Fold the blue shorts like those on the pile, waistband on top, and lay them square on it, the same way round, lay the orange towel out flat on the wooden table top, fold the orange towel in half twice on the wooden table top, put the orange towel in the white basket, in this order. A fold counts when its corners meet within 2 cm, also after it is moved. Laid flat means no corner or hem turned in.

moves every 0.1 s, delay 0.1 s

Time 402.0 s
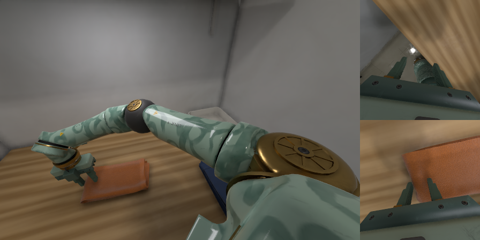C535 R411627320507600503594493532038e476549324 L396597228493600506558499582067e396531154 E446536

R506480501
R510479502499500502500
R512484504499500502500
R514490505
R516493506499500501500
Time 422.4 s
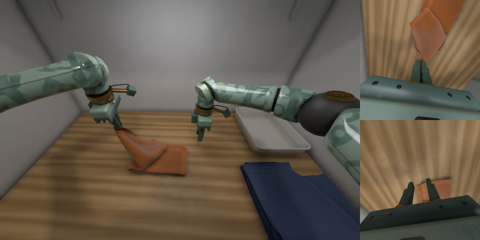C540 R520610350496600493501493400032e575542306 L442583340500599514505514401003e389535284 E500540

R478511506498500500500 L491499497500512501500
R479511506 L492499497500511501500
R481510505499500501500 L493499497500510502500
R484509505499500501500 L493499497500510502500
R486508504 L493499498500510501500
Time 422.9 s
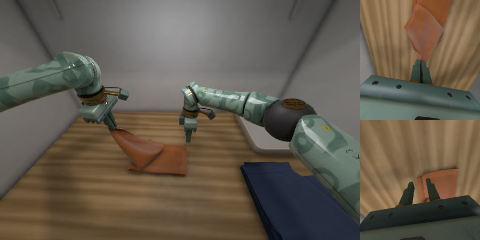C540 R509617353496599489501489401032e559547306 L437583339500599514484513402003e386537281 E500540

R488508503499500500500 L494499498500509501500
R491506503 L495499498500508501500
R493504502 L495499498500507501500
L497499498500504501500
hold
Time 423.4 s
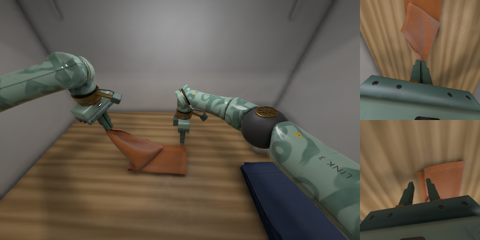C540 R502620355495599487501488401032e547551305 L434583338500599513468513406003e384538279 E500540

hold
hold
hold
hold
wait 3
R501501499500503500500
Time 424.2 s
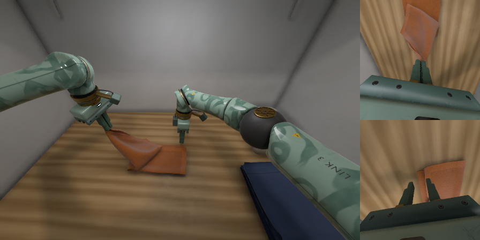C540 R502621355495599488501488401032e547551305 L434583338500599513467512406003e384538279 E500540

R501502500500505500500
R502503500499507500500
R502503499499509500500
R503504499499511499500
R504504499499512499500
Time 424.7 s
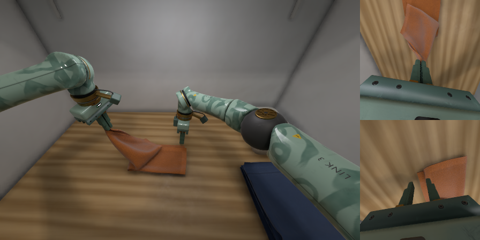C540 R503622355494599488491487401032e548552305 L434583338500599513467512406003e384538279 E500540

R503505499500513499500
R503506499500514499500
R502506499499515499500
R502505500499515499500
R501505500499515499500
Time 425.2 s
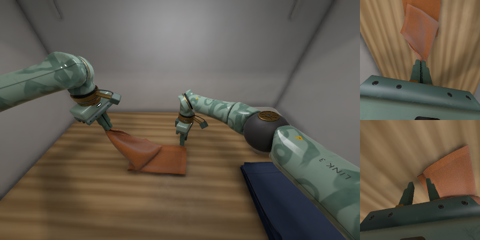C540 R504625355493599488463486408032e550554305 L434583338500599513467512406003e384538279 E500540

R501506500499516499500
R500506500500515500500
R500506500500513500500
R500505500500512501500
R499505500500511501500
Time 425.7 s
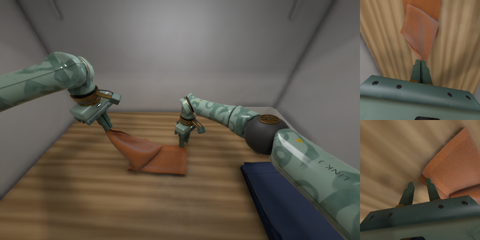C540 R505629355491599489439486422032e551556305 L434583338500599513467512406003e384538279 E500540

R500505499500509501500
R500505499501506501500
R500505500
R500504500
R500503499
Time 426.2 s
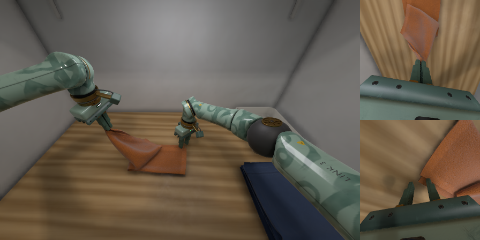C540 R504632355488599491431485430032e554558304 L434583338500599513467512406003e384538279 E500540

R500502499
hold
hold
R499501499498500501496
R499501499497500503493
R499501498498500503500
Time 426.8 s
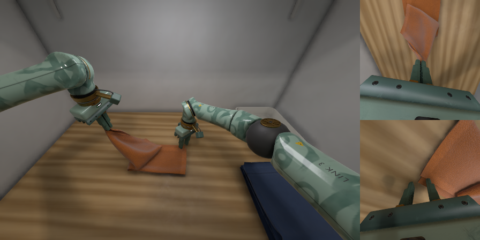C540 R504633355488599490431484430028e553559304 L434583338500599513467513406003e384538279 E500540

R498501498499500501496
R498502497
R498501497500500500494
R498501497
R498501498500500500497
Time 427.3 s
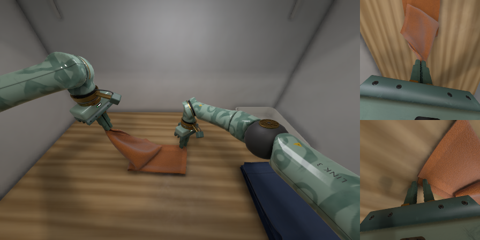C540 R504633354486598488431481430015e553559304 L434583338500599513467512406003e384538279 E500540

R498501498
R498501498500500500497
R498500498
R499500498500500500497
R499501498
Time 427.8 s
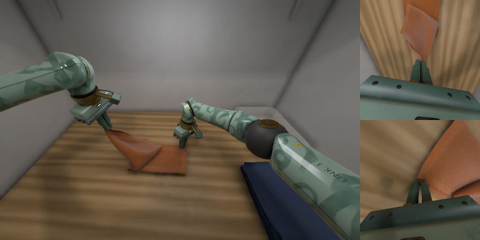C540 R503633354486598488431481430009e552559304 L434583338500599513467513406003e384538279 E500540

R499501499
R499500498
hold
hold
hold
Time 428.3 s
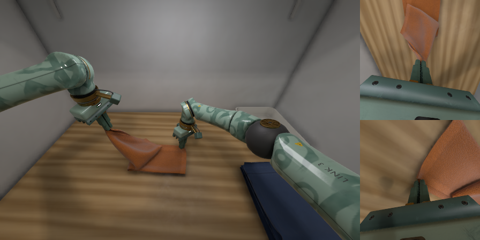C540 R502633353486598488431481430003e553559304 L434583338500599513467512406003e384538279 E500540

R500499499
R500497499501499500500 L500499500
R500494499501498500500 L500498499
R500492499501498499500 L500497499
R501491499501498499500 L500497499501500499500
R501490499502498499500 L500497499
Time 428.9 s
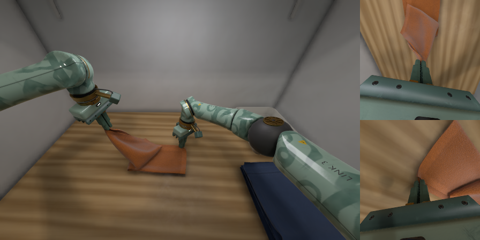C540 R502630352487598489433483428003e554558305 L434582338500599513467513406003e384538279 E500540

R501489499502498499500 L500497498500499500500
R502488498501498499500 L500496498
R502486498501498499500 L500495498
R502485498502497499500 L500495498500500499500
R503484497502497499500 L500495497500499499500
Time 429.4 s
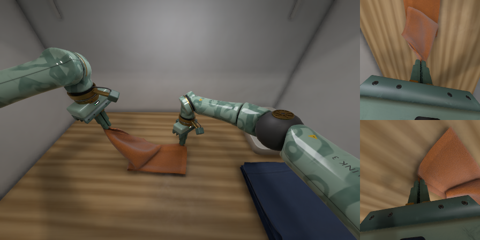C540 R503625352489599491435486426003e558553306 L434581337500599514468513406003e383537278 E500540

R503484497502497499500 L500495497
R503483497502496499500 L500494497500499499500
R503483496502496499500 L500494497
R504482495503496499500 L500493497500499499500
R506480495503496500500 L500492496500498499500
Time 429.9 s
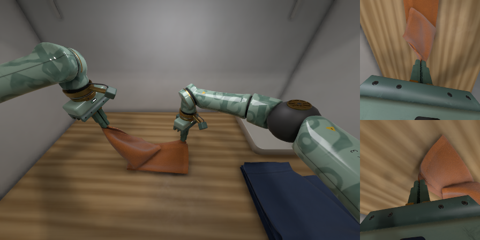C540 R505615350491599495440491420003e563547306 L434578336502599514470514406003e382536277 E500540

R506479494503495501500 L500492496500498499500
R507479493502495501500 L499492496501498499500
R509479492502495501500 L499491495501498498500
R511478491503495501500 L500490494500498498500
R512477490503495501500 L500490493500498499500
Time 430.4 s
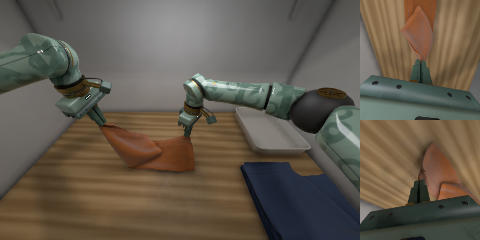C540 R509604347490599500448494415003e572540306 L433573334505599515475516404003e381534275 E500540

R512477489503495501500 L500490493500497499500
R513478489503495501500 L500490493501497498500
R514477489503494501500e522492493 L500489493501498498500
R514478488502494501500e521491492 L500489492500498498500
R514478488503495501500e521489491 L500489492500497499500
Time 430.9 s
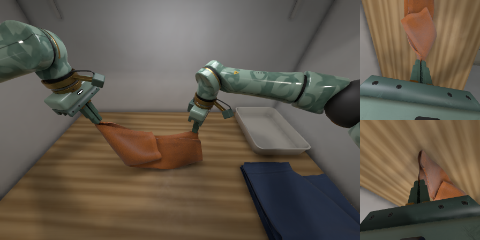C540 R515592342487599505456499410003e585534303 L433569331507598516479517404003e379532273 E500540

R513478487503495501500 L499490492500497499500
R513478487503494501500 L499490492500498498500
R513479487502494501500 L499490492501498498500
R512480487502495500500 L500490492501497499500
R512480487503496499500 L500491491500497499500
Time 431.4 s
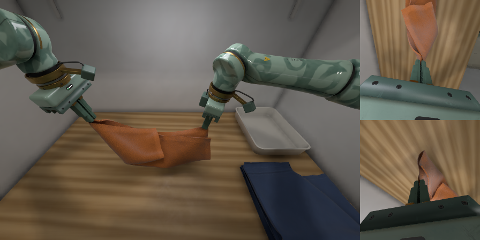C540 R523581336484598509466503406003e596528298 L433563326509598517485518403003e377529270 E500540

R512480487503496499500 L499491491500498499500
R511481486502495499500 L499491491501498499500
R511481485502495500500 L500491490501498499500
R511482486502496500500 L500492490500498498500
R511483486502496499500 L500492491500498499500
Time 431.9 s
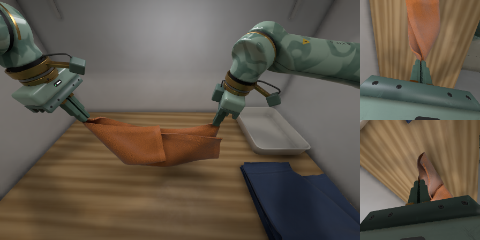C540 R530569328484598513475508404003e604522292 L433558321510598519490520403003e376527266 E500540

R510483486502496499500 L499492491500497499500
R510484486502496499500 L499492491
R510485486502496499500 L500492490501498499500
R510485487502496500500 L500493490501498499500
R509486487502496500500 L500493491500498499500
